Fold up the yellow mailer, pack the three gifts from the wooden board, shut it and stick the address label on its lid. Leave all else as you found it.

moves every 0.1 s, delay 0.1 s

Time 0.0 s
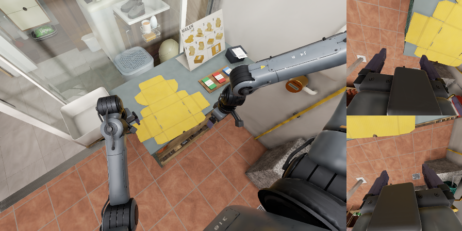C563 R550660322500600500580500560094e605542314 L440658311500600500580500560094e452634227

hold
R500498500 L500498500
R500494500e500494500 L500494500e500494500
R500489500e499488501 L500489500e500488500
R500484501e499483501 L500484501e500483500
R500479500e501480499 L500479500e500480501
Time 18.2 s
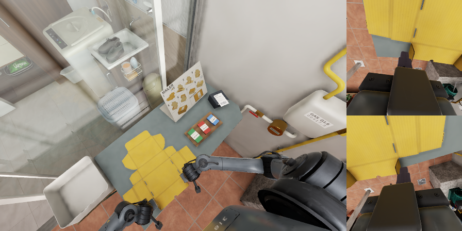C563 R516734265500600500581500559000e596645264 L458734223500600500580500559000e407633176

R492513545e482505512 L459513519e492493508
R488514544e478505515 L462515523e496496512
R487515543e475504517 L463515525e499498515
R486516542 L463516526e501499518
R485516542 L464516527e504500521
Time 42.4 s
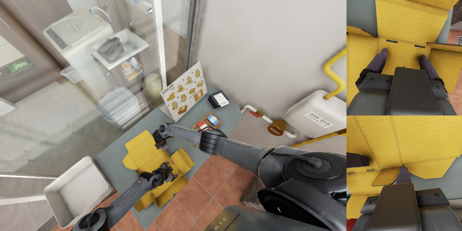C563 R477749308505600493441508580000e534638288 L491753272534591526560500420090e431635216

R505489495501500501500
R506486493501500501500
R507485492502500501500
R509485490503499502500
R510486487503499502500
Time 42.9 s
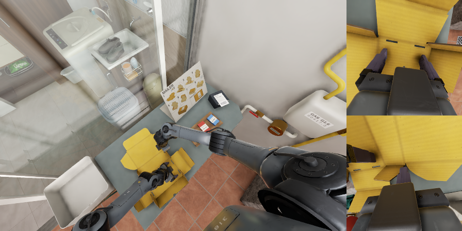C563 R479742306502600498441503580000e545642288 L491753272534591526560500420090e431635216

R512488485505500504500
R513490484508500506500
R516493481510500508500
R517496479512500509500
R518499477511500508500
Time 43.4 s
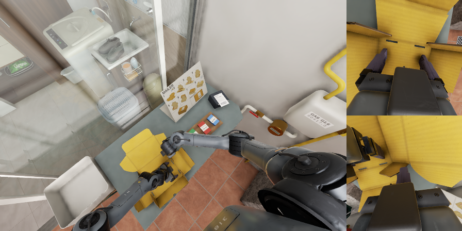C563 R484735299492599511441486580000e566644287 L491753272534591526560500420090e431635216

R517503478510500507500
R515506481508499506500
R513508484507499505500
R510509488505500504500
R508509492503500503500
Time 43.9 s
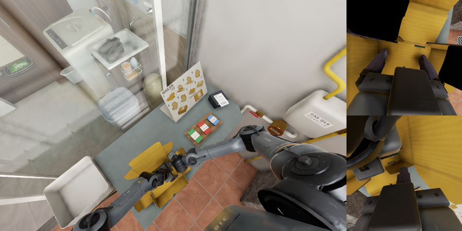C563 R491735289478593530445462574000e579639292 L491753272534591526560500420090e431635216

hold
R502504500501499500500
hold
R500504502
hold
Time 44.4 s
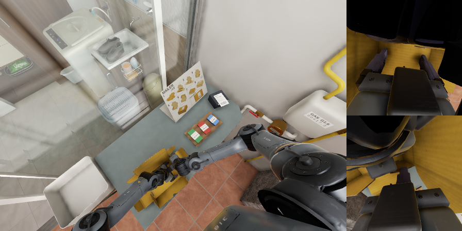C563 R493736287476592532445460573000e580638293 L491753272534591526560500420090e431635216

L499505497499500500497
L492492491497500503497
L484476482495501506500
L476466478493501509500
L473467474492500510496e468478499
L473471470493500511500e472480497
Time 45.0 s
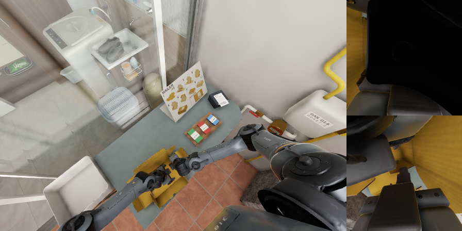C563 R493736287476592532445460573000e580638293 L485744266526595519560500420087e421630215

L473474466495500513500e476485493
L475478462497499513500e479489489
L477483459500499513500e482492486
L479486457502499514500
L481490457504499514500
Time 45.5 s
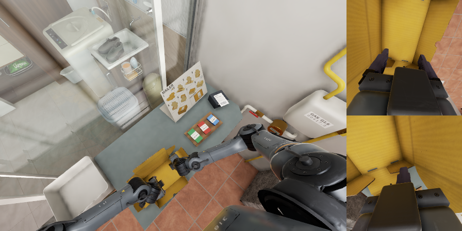C563 R493736287476592532445460573000e580638293 L471730247503599514560509421083e407622210

L488503460507500513500e497504488
L493515466508500512500e505505500
L493515486
L489509506499499500500
R500503503 L487504516495500496500
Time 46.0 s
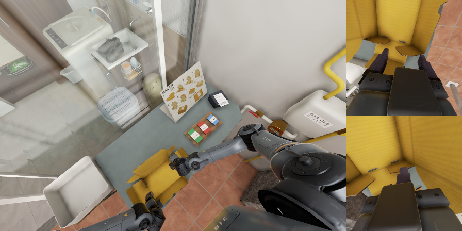C563 R493736287476592532445460573000e579638293 L465732229483596524557529423083e406623206

L487502516492500494500
L486503518491500494500
L485506519491500494500
L485508519491500493500
L487510516492500494500
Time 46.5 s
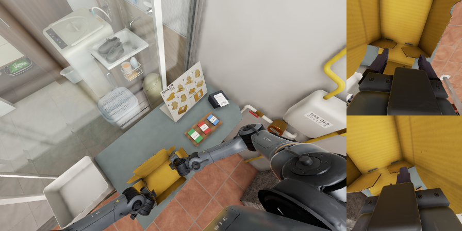C563 R493736287476592532445460573000e579638293 L458734237491599511559514421083e404621206

L492509511495500496500
L497508506497500498477e504500507
L501506504e505501507
L504505503
hold
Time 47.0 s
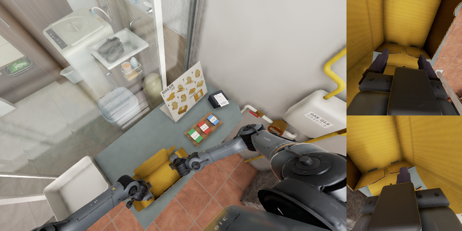C563 R493736287476592532445460573000e580638293 L454737244500600500559500420082e405620211

hold
hold
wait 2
R511487491493504497500
R521474483486508493500
R524474488484515494500e526506475 L502503499
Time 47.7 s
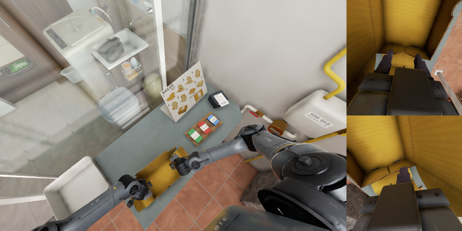C563 R494734285478593528446464576000e582638291 L454737244500600500560500420060e406620211

R520480497483522497500e514509473
R518484502483525497500e506514467
R519487502484526497500e500514469
R521491505486527498500e500509478
R523495510487528499500e503504486
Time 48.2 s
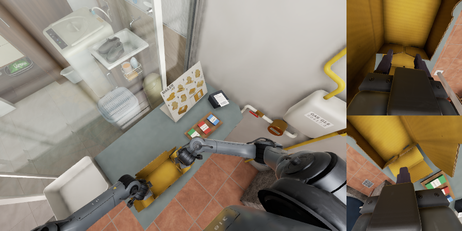C563 R504723282489599506475492596000e590643276 L454737244500600500560500420060e406620211

R526500514489529499500
R529505518492530499500
R530509521494530499500
R530512523495529499500
R527520520496529499500
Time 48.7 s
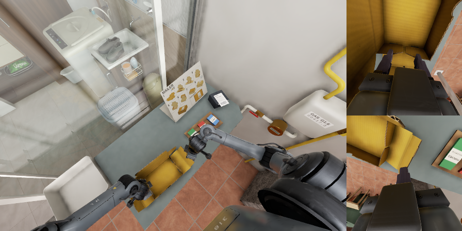C563 R520723291489599491535512593000e597642270 L454737244500600500560500420060e406620211

R522530516496529498500
R513541509498527497500
R504546504500522496500
R502532499500513497500
hold
